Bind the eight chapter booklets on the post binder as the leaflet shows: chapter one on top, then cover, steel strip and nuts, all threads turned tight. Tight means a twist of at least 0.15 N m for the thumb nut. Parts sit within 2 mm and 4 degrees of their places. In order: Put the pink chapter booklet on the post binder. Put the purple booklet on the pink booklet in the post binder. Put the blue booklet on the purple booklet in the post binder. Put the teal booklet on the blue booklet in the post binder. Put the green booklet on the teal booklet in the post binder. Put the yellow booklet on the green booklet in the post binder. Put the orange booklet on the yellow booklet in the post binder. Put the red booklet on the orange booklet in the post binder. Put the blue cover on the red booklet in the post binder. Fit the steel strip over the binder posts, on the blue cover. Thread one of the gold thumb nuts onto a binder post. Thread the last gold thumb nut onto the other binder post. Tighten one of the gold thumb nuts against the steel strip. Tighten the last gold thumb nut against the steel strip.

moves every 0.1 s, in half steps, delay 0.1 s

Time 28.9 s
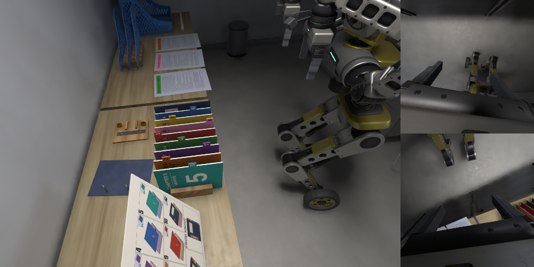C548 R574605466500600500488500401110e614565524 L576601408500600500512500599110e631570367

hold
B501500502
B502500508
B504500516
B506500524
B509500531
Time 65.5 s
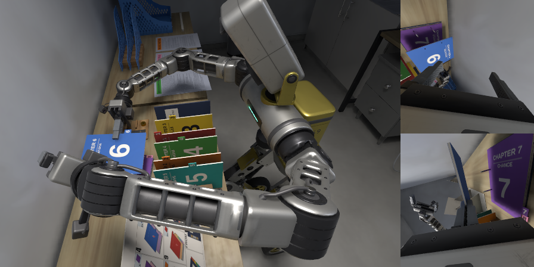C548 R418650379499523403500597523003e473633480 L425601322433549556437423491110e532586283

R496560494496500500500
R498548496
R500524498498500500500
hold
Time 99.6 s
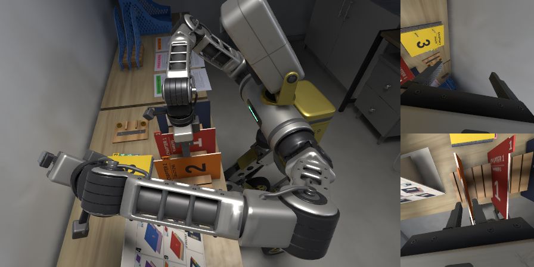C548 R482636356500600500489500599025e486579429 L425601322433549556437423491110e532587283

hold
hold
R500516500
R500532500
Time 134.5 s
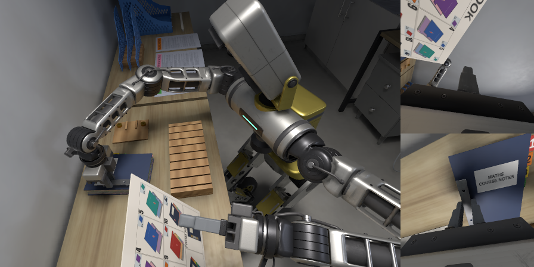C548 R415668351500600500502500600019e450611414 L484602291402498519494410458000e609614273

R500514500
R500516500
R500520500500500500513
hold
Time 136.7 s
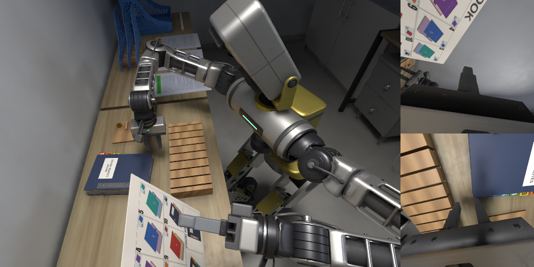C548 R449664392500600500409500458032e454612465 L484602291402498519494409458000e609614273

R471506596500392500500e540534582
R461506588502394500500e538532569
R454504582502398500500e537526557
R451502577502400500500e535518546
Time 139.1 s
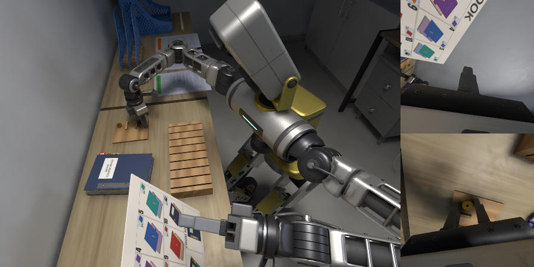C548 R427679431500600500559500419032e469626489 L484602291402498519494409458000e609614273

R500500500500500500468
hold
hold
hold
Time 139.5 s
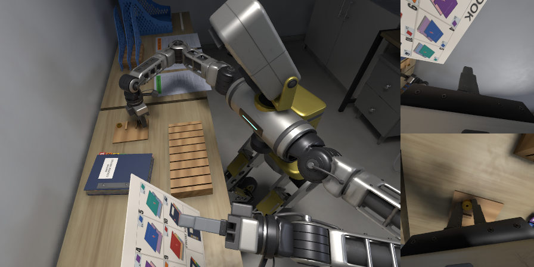C548 R427679431500600500559500419022e469626489 L484602291402498519494409458000e609614273

R500496500
R500474498
R498448491
R491440463e473476472
R484448433e454466447
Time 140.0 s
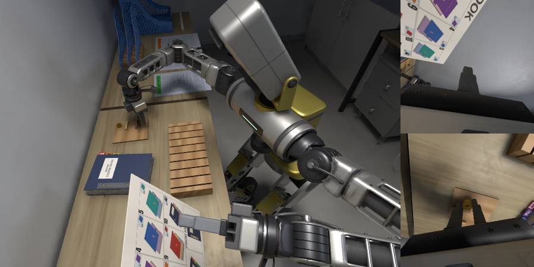C548 R426671428500600500559500419022e467623486 L485602291402498519494409458000e609614273

R477464407500502500500
R473478396
R474486392500502500500
R474486392
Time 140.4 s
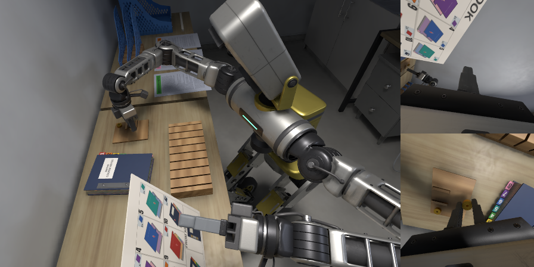C548 R421665406501600501558500418022e455617469 L484602291402498519494409458000e610614273

R474486392500502502500
R472486392e471478398
R472484392500502502500
R474484392
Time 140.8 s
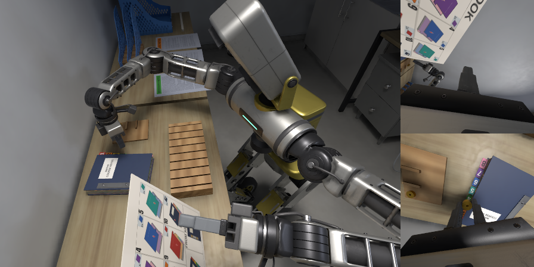C548 R415661383500600501556501417022e448613446 L484602291402498519494409458000e609614273

R474486392498502500500
R473486394
R474490400500502502500
R474496409
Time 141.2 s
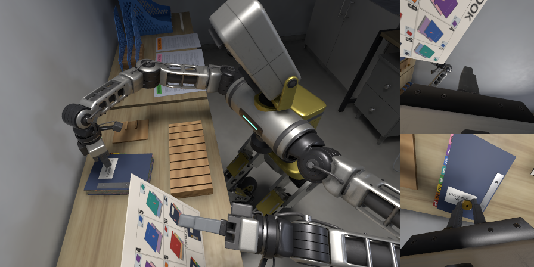C548 R409659360501600501555500417022e448612420 L484602291402498519494409458000e610614273

R481514437
R491532467
R494530491
hold
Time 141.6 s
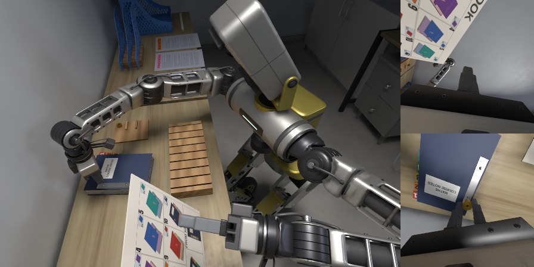C548 R407663351500600501555500416022e451615407 L484602291402498519494409458000e609614273

hold
hold
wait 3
R502508500
R502516500
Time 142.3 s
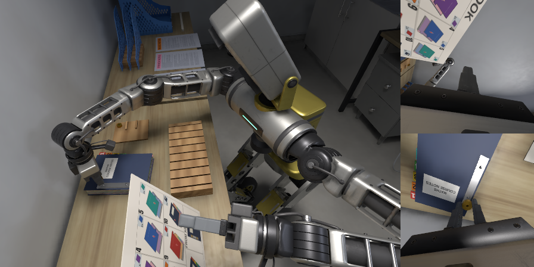C548 R407663351500600501555500417022e451616407 L484602291402498519494409458000e609614273

R500520500
R500518498
R500516498
R500516500
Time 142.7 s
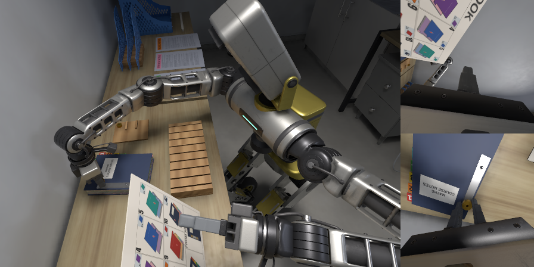C548 R407667351500600501555500416022e451618408 L484602291402498519494409458000e609614273

R500516500
R500514500
hold
hold
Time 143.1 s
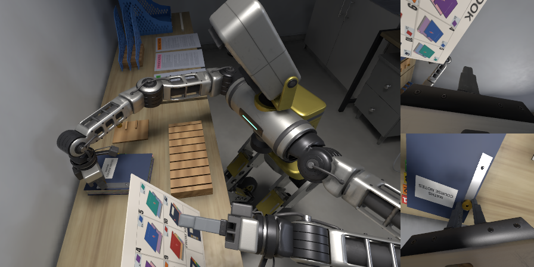C548 R407670351500600501555500417022e450619408 L484602291402498519494409458000e609614273

R500502502500544500500
R500502502500590500500
R500502500500608500500
R500502500500608500500
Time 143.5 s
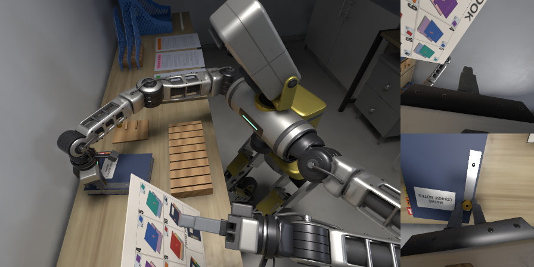C548 R407670351500600500516500401022e450619408 L485602291402498519494409458000e609614273

R500502500500606500500
R500502500500608500500
R500502500502608500500
R500502500502608500500
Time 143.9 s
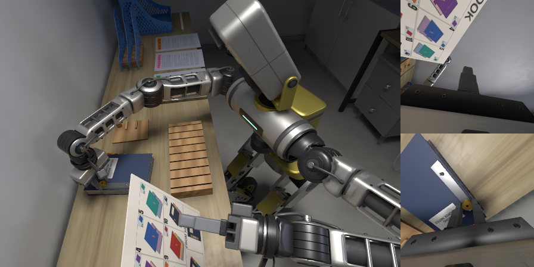C548 R407671351500600500441500420022e451618408 L485602291402498519494409458000e609614273

R500502500500608500500
R500500500500608500500e502492502
R500502500500608500500
R500502500502608500500
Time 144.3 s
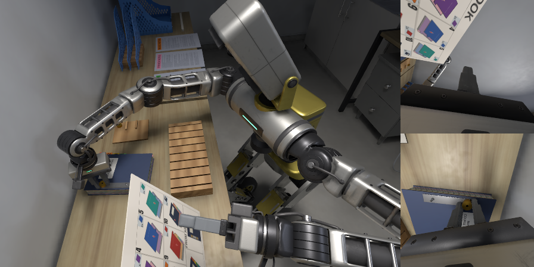C548 R407671351501600500401501487022e451617408 L484602291402498519494409458000e609614273

R500502500502608500500
R500500500502606502500
R500502500500606502500
R500500500500608500500
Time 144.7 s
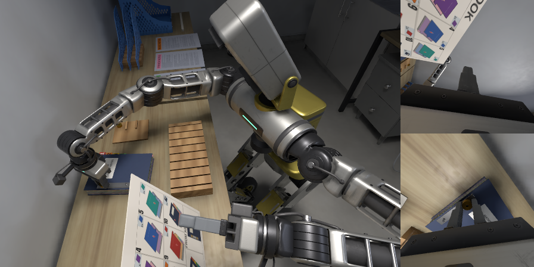C548 R407671351500600501421500561022e451617408 L484602291402498519494409458000e609614273

R500500500500608500500
R500500500502608500500
R500500500502608500500
R500500500502608500500
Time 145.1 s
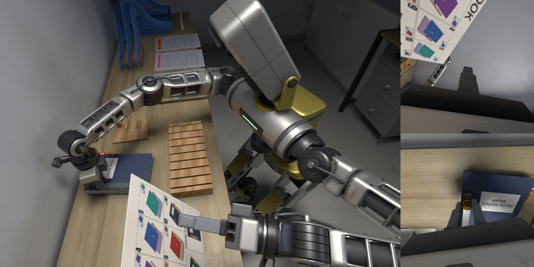C548 R407671351501600500489500599022e451616408 L484602291402498519494409458000e609614273

R500500502502608502500e502490500
R500500502502608502500
R500500502502608500500
R500500500500608500500
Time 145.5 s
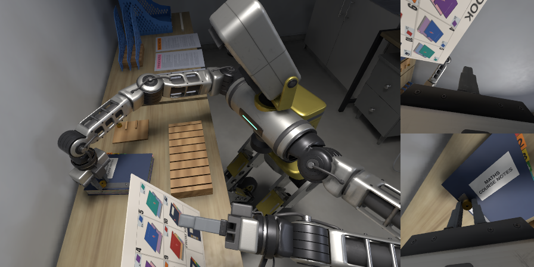C548 R407671351500600500564500577022e451615408 L484602291402498519494410458000e609614273

R500500500500608500500
R500500502502608500500
R500500502502608500500
R500500502500600500500
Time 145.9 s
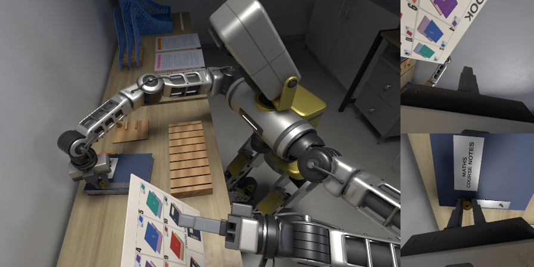C548 R407671351500600501600500508022e452614407 L484602291402498519494410458000e609614273

R500500502500562500500
R500500502500524500500
hold
hold
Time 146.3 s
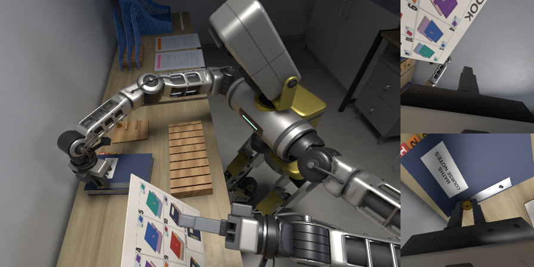C548 R407671351500600500595500470022e452614407 L484602291402498519494410458000e609614273

R500502502500500500510
hold
hold
R500500498500498500500
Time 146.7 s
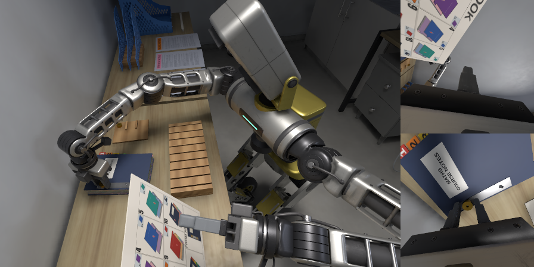C548 R407671351500600500595500470032e451614408 L484602291402498519494409458000e609614273

R500498498
R500490500
R500478500
R500466500
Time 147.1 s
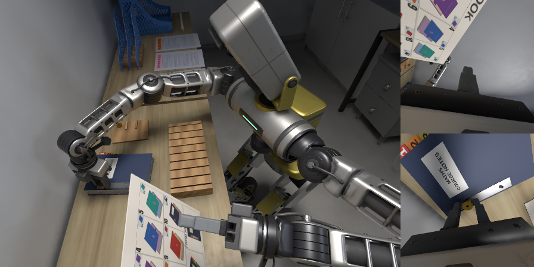C548 R407669351500600500596500470032e452613407 L484602291402498519494409458000e609614273

R501462504500496500500
R501468523500478500500
R501480541500452500500
R501490553500424500500e486480565
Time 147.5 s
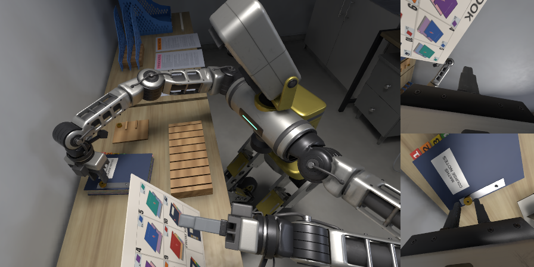C548 R407662354500600501598500482032e451609413 L484602291402498519494410458000e609614273

R502498558500402500500e486486567
R502502558500390500500e489494569
R502504558500388498500
R502504558500388498500
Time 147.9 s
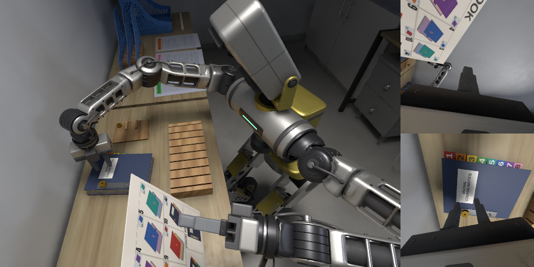C548 R408662366500600500585500552032e448608427 L484602291402498519494409458000e609614273

R500504559500390500500
R500504559500390500500
R498502559500388498500
R496502556500388498500
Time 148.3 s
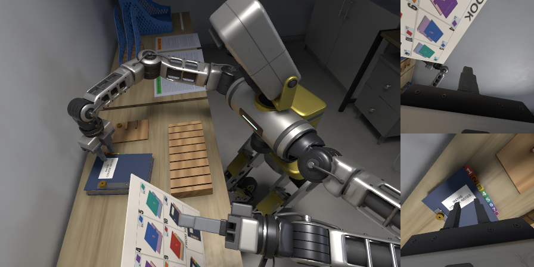C548 R408663379500600500520500598032e448610440 L484602291402498519494409458000e609614273

R496504556500388500500
R496504558500388500500e508506551
R494504558500390500500e508506547
R492504558500390500500e509508545
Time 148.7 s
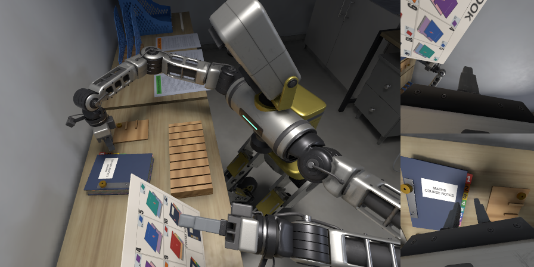C548 R407663392500600500441500581032e449611451 L484602291402498519494409458000e609614273

R492502558500388500500
R492502558500388500500
R490504557500388500500
R490504557500388498500
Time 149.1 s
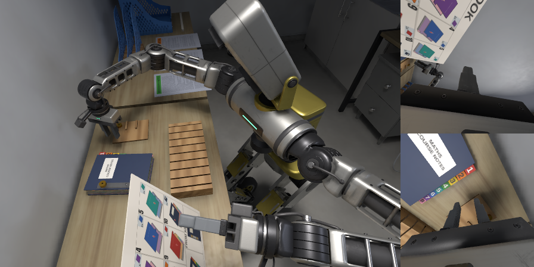C548 R405664404500600500401500512032e451614461 L484602291402498519494409458000e609614273

R490504557500388498500
R490502557500388500500
R490502555500388502500e514504532
R489504553500388500500e515502528
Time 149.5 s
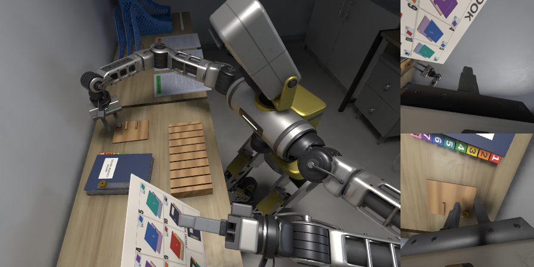C548 R403665416500600500424500435032e454617468 L484602291402498519494409458000e609614273

R489504551500388500500e512504523
R490502545500388500500
R492500537500392500500
R494502527502412500500
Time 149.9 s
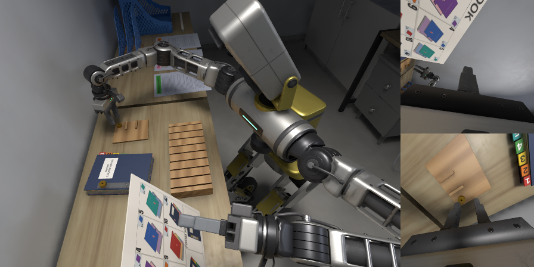C548 R401665427500600499497499400032e457618472 L484602291402498519494409458000e609614273

R496502520500436500500
R498500510500466500500
R500500502500488500500
hold
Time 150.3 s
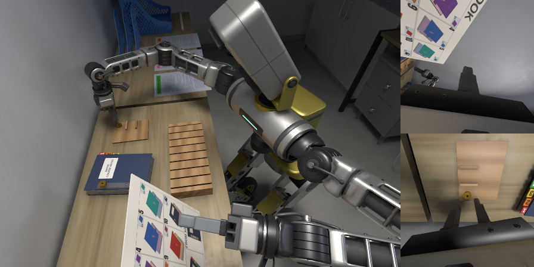C548 R400666430500600500535500406032e457619473 L484602291402498519494409458000e609614273

hold
hold
R500516500
R500532500
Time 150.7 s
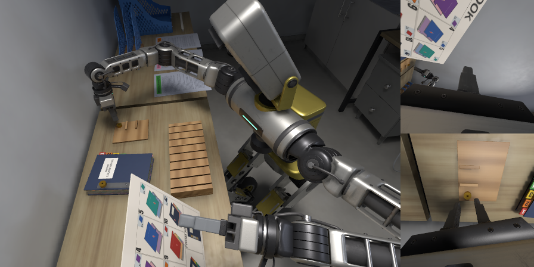C548 R400668430500600500536500407032e457619473 L485602291402498519494409458000e609614273

R500546500
R500548498500500502500
R502544500
R502532500
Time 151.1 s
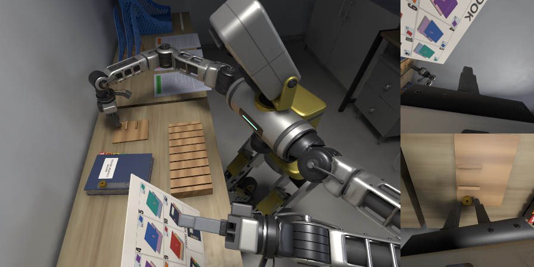C548 R400676430500600500536500407032e457622474 L484602291402498519494409458000e609614273

R500520500
R500512500502502500500
hold
R500500500500500500500
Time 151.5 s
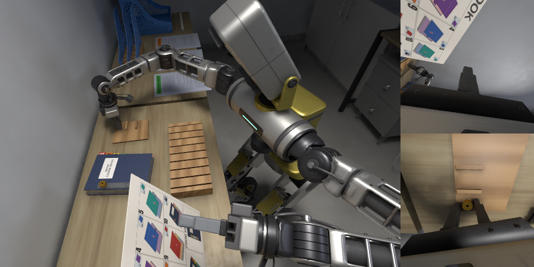C548 R400680430500600501535501406032e457623474 L484602291402498519494409458000e609614273

hold
R500500500500500500468
hold
hold
hold
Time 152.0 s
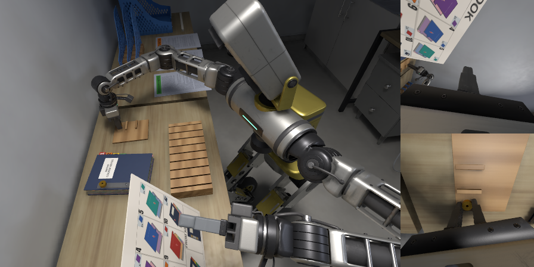C548 R400679430500600500535501406022e457623474 L484602291402498519494409458000e609614273

R500486500
R500464500
R503448484500498500500e499480494
R513444460500492500500e492474482
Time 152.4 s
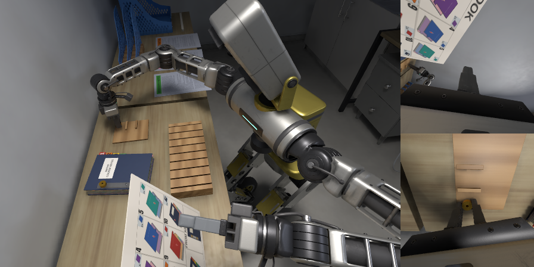C548 R400673429499600500536500407022e457621474 L484602291402498519494409458000e609614273

R522452433500486500500e487476473
R530470414500482500500
R532484407500480500500
R532488405500478498500
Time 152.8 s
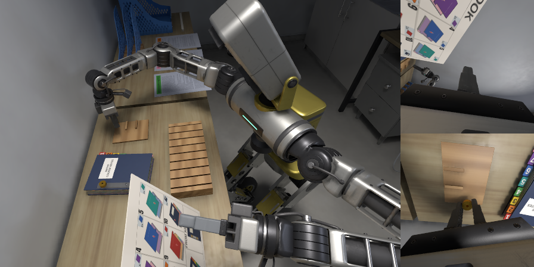C548 R405666415499600500545501411022e454617466 L484602291402498519494409458000e609614273

R532486405500476498500
R533486403500476500500
R533488403498478500500
R532486405498478500500e485482434
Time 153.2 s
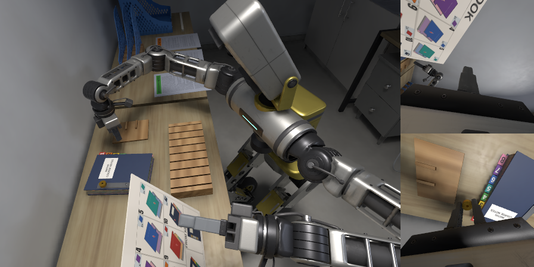C548 R413663391500600501562501421022e449615453 L484602291402498519494409458000e609614273

R532486405500478500500
R532486405500478500500
R532488405500478500500
R532486405498478500500
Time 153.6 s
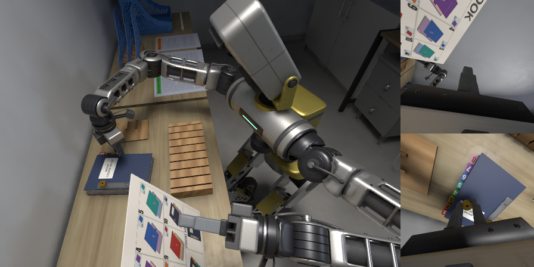C548 R419660373500600501572501431022e447612437 L484602291402498519494409458000e609614273

R532490407498480500500
R531498412500484502500
R522512433500490502500
R512526464
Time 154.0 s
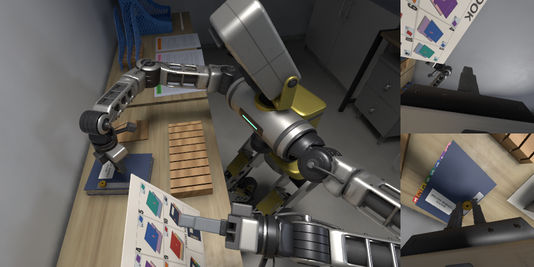C548 R426659354499600501581501441022e448611421 L484602291402498519494410458000e610614273

R502528488
R500516498
hold
R500500500
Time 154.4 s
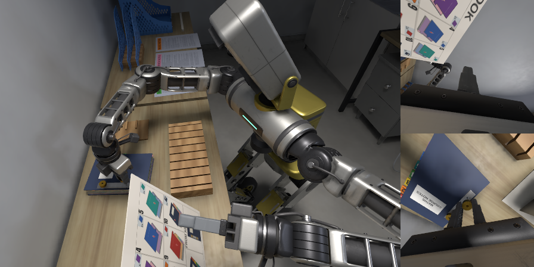C548 R427663351499600500582501442022e448613420 L484602291402498519494409458000e609614273

hold
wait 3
R500508500
R500514500
R500518500
